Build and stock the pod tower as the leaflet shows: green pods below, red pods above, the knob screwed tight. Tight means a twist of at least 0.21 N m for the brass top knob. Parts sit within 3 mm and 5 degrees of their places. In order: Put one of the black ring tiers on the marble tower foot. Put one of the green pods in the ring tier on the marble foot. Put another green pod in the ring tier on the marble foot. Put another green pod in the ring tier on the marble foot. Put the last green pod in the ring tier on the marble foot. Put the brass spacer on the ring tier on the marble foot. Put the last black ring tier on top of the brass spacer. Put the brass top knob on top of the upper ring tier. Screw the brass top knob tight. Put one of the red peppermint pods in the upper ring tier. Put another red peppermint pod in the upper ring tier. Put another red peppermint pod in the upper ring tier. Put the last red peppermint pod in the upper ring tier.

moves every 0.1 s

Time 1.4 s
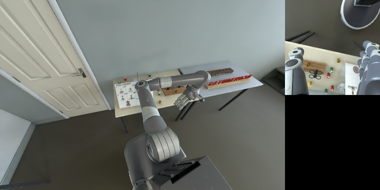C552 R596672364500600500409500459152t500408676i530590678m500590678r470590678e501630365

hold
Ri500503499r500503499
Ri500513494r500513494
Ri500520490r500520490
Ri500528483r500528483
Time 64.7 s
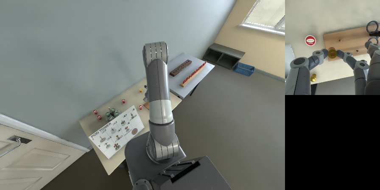C552 R515709397494598521586495550019t500477675i530594676m500519677r470595676e514554342

R452482483
R452482484
R451482484
R451483483
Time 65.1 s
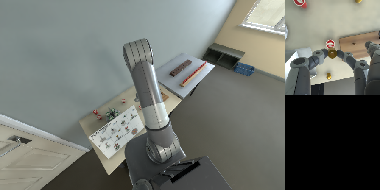C552 R493701390493598521586495550019t500477675i530594676m500519677r470595676e496547330

R451484483500499500500
R451484483
R452485483
R451485483
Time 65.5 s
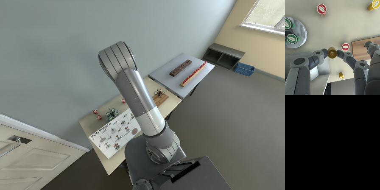C552 R472694382493598521586495551019t500477675i530594676m500519677r470595676e481544316

R451485483
R450486483
R450487483
R450487483
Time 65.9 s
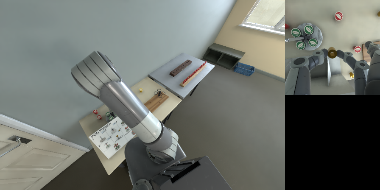C552 R450688374493598521586495551019t500477675i530594676m500519677r470595676e469544300

R450488483
R451490483
R451493483
R455496484
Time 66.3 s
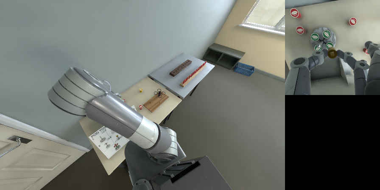C552 R428684367494598521586495551019t500477675i530594676m500519677r470595676e460548287

R466502488
R478507493
R490505497e493507497
R497501499e498502498
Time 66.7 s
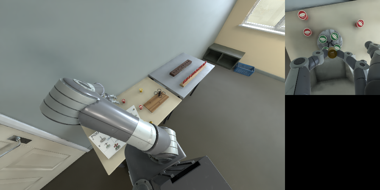C552 R420686364494598520586495551019t500477675i530594676m500519677r470595676e454552282

Re501500500
hold
hold
R500503500500499501500
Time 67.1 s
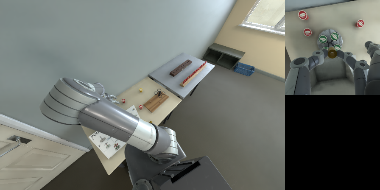C552 R420686364493598521586495551019t500477675i530594676m500519677r470595676e454552282

R500506498
R500510499
R500513500
R500514500
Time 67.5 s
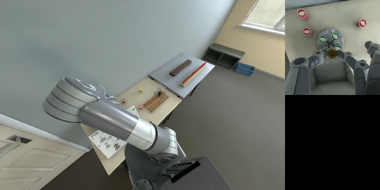C552 R420691363493598520585496552019t500477675i530594676m500519677r470595676e453554284

R500515500
R501519500
R500525500500499500500
R500533501
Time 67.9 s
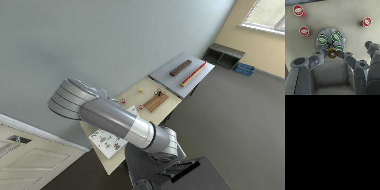C552 R419701364493598520585495552019t500477675i530594676m500519677r470595676e450558288

R500538500500499500500
R500533500
R500525500500499501500
R500518500500498501500
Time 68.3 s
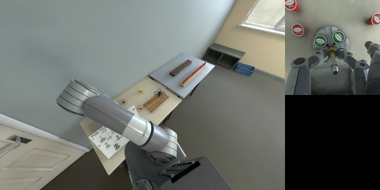C552 R420714364492598520584495554019t500477675i530594676m500519677r470595676e446566296

R500513500500497500500
R500507500
hold
hold
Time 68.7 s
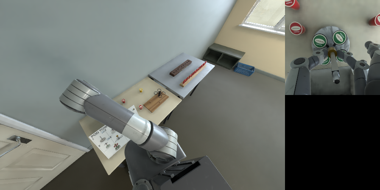C552 R420717364492598520583495556019t500477675i530594676m500519677r470595676e446568298

Rt500509497m500486495
Rt500503499m500495498
Rt500499500m500501500
Rt500498500m500502500
Rt500497500m500503500
Rt500496500m500504500
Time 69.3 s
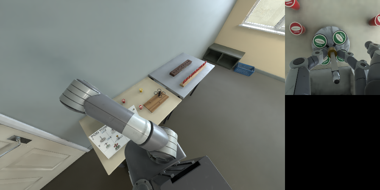C552 R420717364492598520583495556024t500474676i530594676m500522677r470595676e446568298

Rt500494500i500514493m500506500r500515492
Rt500496500i500517491r500517491
Ri500521488r500520487
Ri500514491r500515489
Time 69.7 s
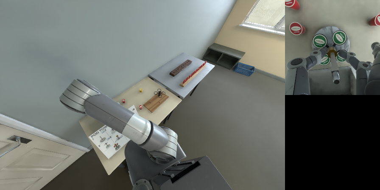C552 R420717364492598520583495556034t500470676i530611667m500527677r470611668e446568298

Ri500512491r500512490
Ri500508493r500508494
Ri500506495r500505496
hold
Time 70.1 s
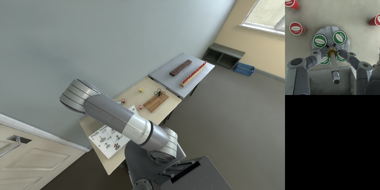C552 R420717364492598520583495556035t500470676i530623658m500528677r470625657e446568298

hold
R500487500t500493500m500508500
R500472500r500503497
R500459500r500503497
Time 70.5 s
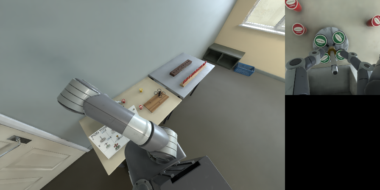C552 R420711364492598520583495556045t500465676i530624657m500533678r470623659e448564295

R501453500
R501454500
R504460502
R514469508
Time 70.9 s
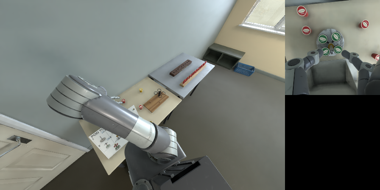C552 R420692364492598520583496556050t500463676i530624657m500536678r470622659e454553287

R525477514500499500500
R536485520500498500500
R544491525
R546496526500499499500
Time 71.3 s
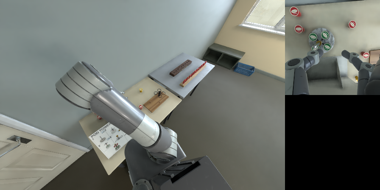C552 R435684372491598520582496557050t500463676i530624657m500536678r470622659e463546293

R546498525500498499500
R546500526
R547502525499499500500
R547504526500499500500
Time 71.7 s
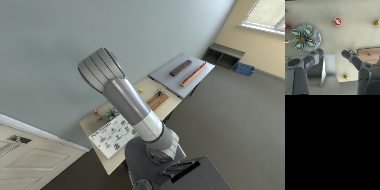C552 R456684384491598520580495559050t500463676i530624657m500536678r470622659e473543305

R546505526500499500500e519500527
R546505525500498500500e519502527
R546506526
R546507526500499500500
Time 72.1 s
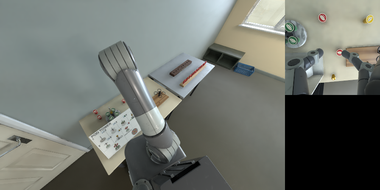C552 R476687395491598519579495561050t500463676i530624657m500536678r470622659e482545317

R547508525500499500500
R546509524500499500500
R546509524501499500500
R545510525501498500500
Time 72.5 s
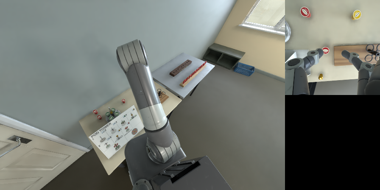C552 R496691406490598519578495563050t500463676i530624657m500536678r470622659e493548330

R545511525
R546512525500499500500
R545513525500499500500
R545513525501499500500
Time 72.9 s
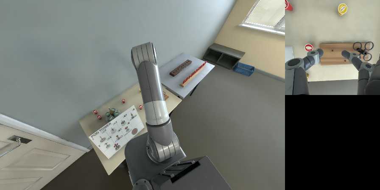C552 R516697418490598518576496565050t500463676i530624657m500536678r470622659e504555342

R545514524501498500500
R544516524
R544517524501499500500
R543519524501499500500
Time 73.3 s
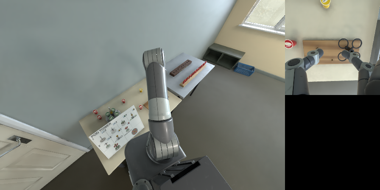C552 R536704429489598518574496567050t500463676i530624657m500536678r470622659e516566352

R542521523500499500500
R538524521501499500500
R533526518501498500500
R522525512
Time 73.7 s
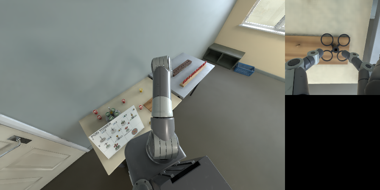C552 R553714438488598518572496569050t500463676i530624657m500536678r470622659e527581360

R512520507
R504511503
hold
hold
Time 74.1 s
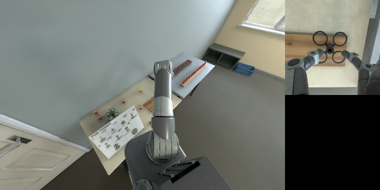C552 R556720440489598518572496569050t500463676i530624657m500536678r470622659e530586362

hold
R499500500
hold
R499500500
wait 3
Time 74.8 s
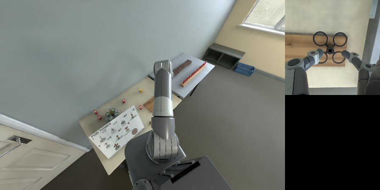C552 R556720440489598518572495569050t500463676i530624657m500536678r470622659e530586362

R499508499t500508500m500493500r500503498e497506502
R498515499t500512500m500489500
R497517499t500512500m500489500
R499513499t500512500m500489500
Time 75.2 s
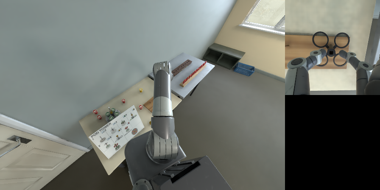C552 R555725439489598518572496569031t500472676i530624657m500527678r470624657e530589363

R500507499t500503500m500497500
Rt500505498i500498502m500494498r500498502
Rt500510497i500493506m500486495r500494505
Rt500516494i500493506m500477491r500493506
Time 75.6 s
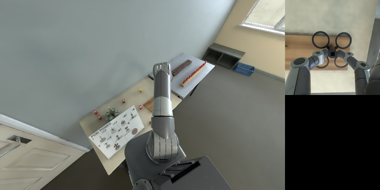C552 R555727439489598518572495569020t500477675i530622659m500521677r470622659e530590364

R500500500i500492506m500477491r500492506
Rt500516494i500492506m500477491r500492506
Ri500492506r500492506
Ri500492505r500492505
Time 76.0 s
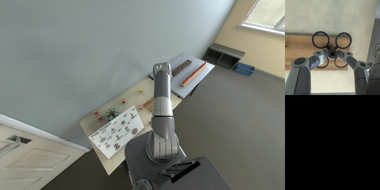C552 R555727439489598518572496569018t500478675i530612667m500520677r470613666e530591364

Ri500492505r500492505
R501500500i500492505r500492505
Ri500492505r500492505
Rr500492504
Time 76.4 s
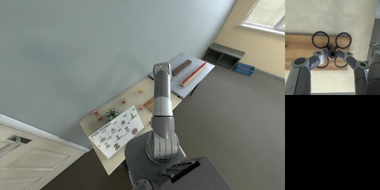C552 R555727439489598518572496569018t500478675i530603673m500520677r470603672e530591364

hold
Ri500499500r500495502
R500494500
R500483500
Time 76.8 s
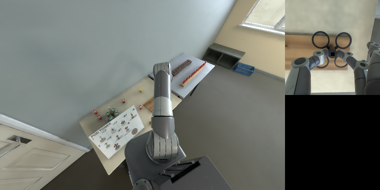C552 R555726439489598518572496569018t500478675i530599675m500520677r470596675e530590363

R498474499i500497501r500498501
R493471496
R484473491
R472474485i500497501
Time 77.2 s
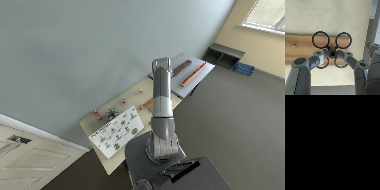C552 R551714437489598519572495569018t500479675i530597675m500520677r470595676e526580360

R463476479
R457477477
R456478476
R455480476
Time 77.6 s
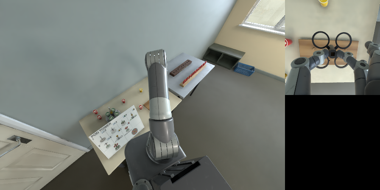C552 R534704428489598519573495569018t500479675i530594676m500520677r470595676e516565351

R455481475
R455482475
R455482475
R454483475
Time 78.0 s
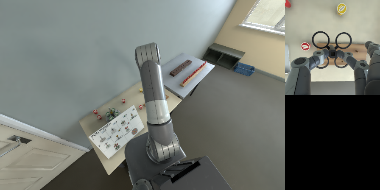C552 R514696416489598519573495569018t500479675i530594676m500520677r470595676e505554341

R454483475
R455483475
R454484475e473486472
R454485475
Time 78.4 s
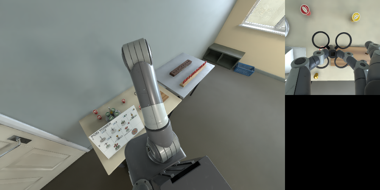C552 R494689405489598519573495569018t500479675i530594676m500520677r470595676e494546328

R454485475
R454485475500499500500
R454486474
R454486474
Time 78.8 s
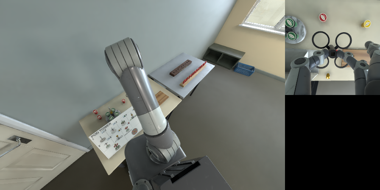C552 R473682394489597519572495569018t500479675i530594676m500520677r470595676e485541315

R454486475
R454487475
R453488475
R453488475
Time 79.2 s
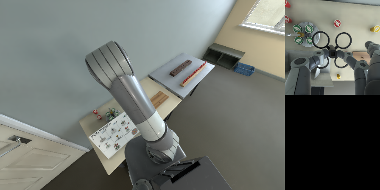C552 R453677382489598519572495569018t500479675i530594676m500520677r470595676e478539302

R454489474
R454491474
R454493474
R455495476
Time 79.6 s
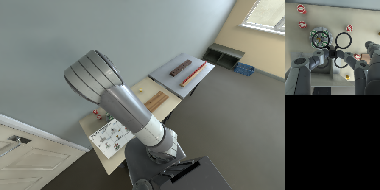C552 R433672371489598519572495569018t500479675i530594676m500520677r470595676e471540290

R462499479
R473505485
R485506492
hold
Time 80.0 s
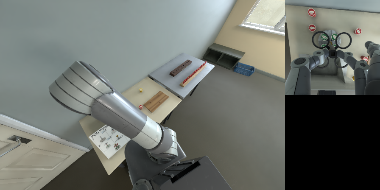C552 R420674364489598519572495569018t500479675i530594676m500520677r470595676e465543285

hold
hold
hold
R499503499501499499500
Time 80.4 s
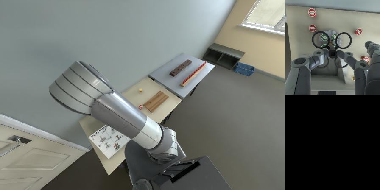C552 R420674364489598519572495569018t500479675i530594676m500520677r470595676e465543285

R498507498502499498500
R498511498
R499513499501500499500
R501515500
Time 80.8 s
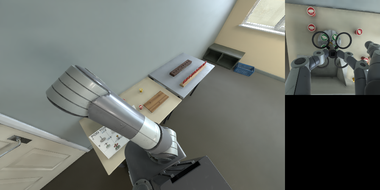C552 R419678363491597521571492570018t500479675i530594676m500520677r470595676e462545285

R501516500
R501521501500498501500
R501527500500497501500
R501528500500497500500
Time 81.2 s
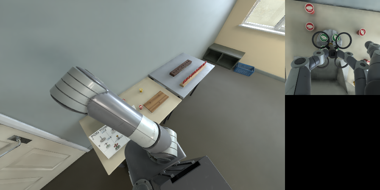C552 R419688363490597520570492571018t500479675i530594676m500520677r470595676e459549289

R500525500500496500500
R500519500500495500500
R501514500500495501500
R501507499500496501500
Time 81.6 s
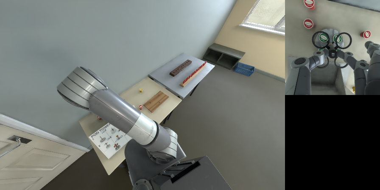C552 R419697363489597520564492576018t500479675i530594676m500520677r470595676e457553296

hold
hold
R500500500
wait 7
Rt500514495
Rt500507498m500489497
Rt500499500m500500501
Rt500498500m500501500
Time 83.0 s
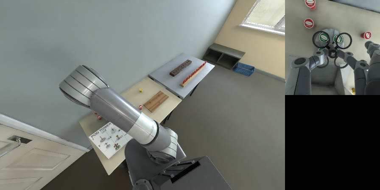C552 R419697364488597520563492577020t500478675i530594676m500521678r470595676e457553296

Rt500497500m500502500
Rt500497499m500503499
Rt500494500i500510495m500505500r500510495
Ri500517491m500505500r500517491
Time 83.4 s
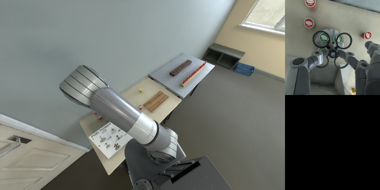C552 R419698363488597519563492577027t500474675i530596675m500524677r470596675e457553296

Ri500517491r500519488
Ri500516489r500516489
Ri500514489r500514490
Ri500511491m500500501
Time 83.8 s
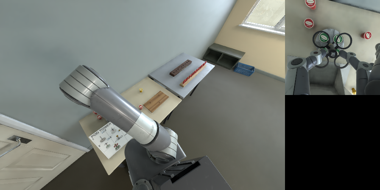C552 R419698363488597519563492577034t500471675i530617663m500528677r470619662e457553296

Rr500505496
Rr500502498
Ri500502499
Rt500499501m500501500
R500492500t500490501m500509500
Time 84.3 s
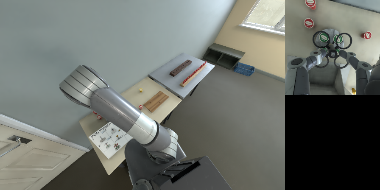C552 R419698363488597519563492577034t500470676i530625657m500528678r470624657e457553296

R501481500t500488500m500512499
R505477503500497500500m500510500
R512481510500493500500m500505500
R521489520500488500500e519490518
